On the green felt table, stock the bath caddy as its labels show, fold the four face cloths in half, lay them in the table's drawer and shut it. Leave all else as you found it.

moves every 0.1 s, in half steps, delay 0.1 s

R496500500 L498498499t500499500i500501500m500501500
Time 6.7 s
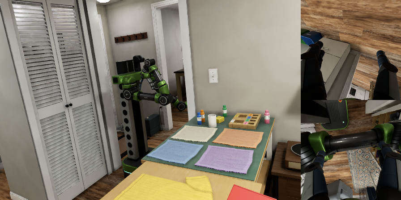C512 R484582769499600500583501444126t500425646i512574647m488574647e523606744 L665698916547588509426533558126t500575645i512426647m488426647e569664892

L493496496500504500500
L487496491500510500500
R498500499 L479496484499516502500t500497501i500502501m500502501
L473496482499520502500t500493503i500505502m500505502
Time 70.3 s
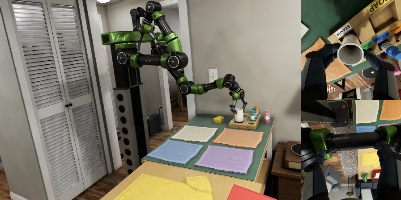C512 R500494624499600500585501447126t500425646i512574647m488574647e538519593 L647622650499600499595501530049t500533645i512468647m488467647e564579699

L497514501
L496514500
L496514498
L496514498
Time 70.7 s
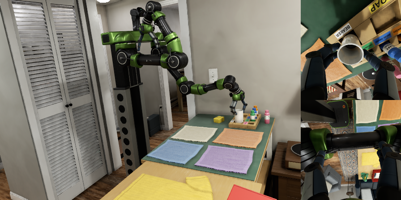C512 R500494624499600500585501447126t500425646i512574647m488574647e538519593 L647625650499600499595502530049t500533645i512468647m488467647e564580699

L498514499
L498514499
L498514499
L496512498
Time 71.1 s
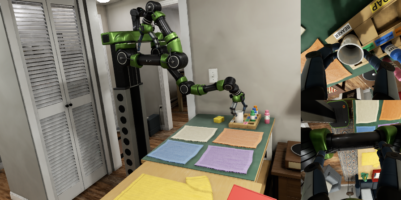C512 R500494624499600500585501447126t500425646i512574647m488574647e538519593 L647628650499600499595502530049t500533645i512468647m488467647e564580699

L496510500
L496508500
L498506499
L498504499
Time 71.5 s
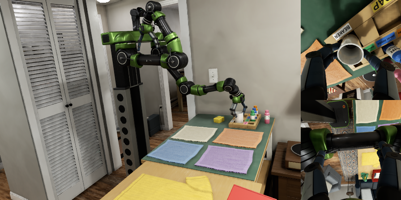C512 R500494624499600500585501447126t500425646i512574647m488574647e538519593 L647629650499600499595502530049t500533645i512467647m488467647e564580699

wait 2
L497504501t500493499i500505499m500506499
Lt500498500i500501500m500502500
Lt500501500i500499500m500499500
Lt500503500i500498500m500498500
Lt500504500i500497500m500497500
L496502498t500505500i500495500m500495500
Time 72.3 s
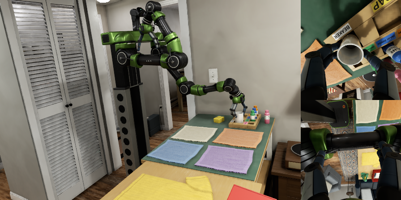C512 R500494624499600500585501447126t500425646i512574647m488574647e538519593 L647630650499600499595502530054t500536645i512465647m488465647e564580699

Lt500507500i500492500m500493500
Lm500494500
Li500496500
hold
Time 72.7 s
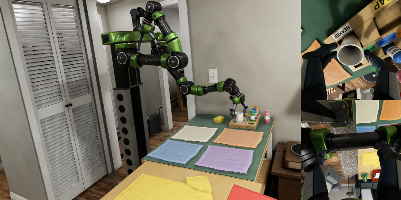C512 R500494624499600500585501447126t500425646i512574647m488574647e538519593 L647630650499600499595502530068t500543645i512458647m488458647e564580699

hold
L498500499
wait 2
L498486499
L498470499t500501500m500499500
L496452500
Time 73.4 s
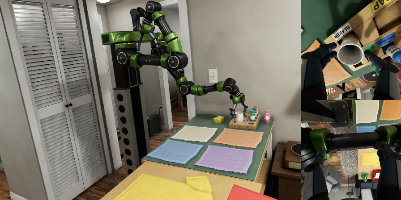C512 R500494624499600500585501447126t500425646i512574647m488574647e538519593 L647628650499600499595502530068t500543645i512458647m488458647e564580699

L494444503500496500500t500503500i500497500m500497500
L479446518501490498500
L465456536501486498500t500504500i500496500m500497500
L450472553501482498500m500497500
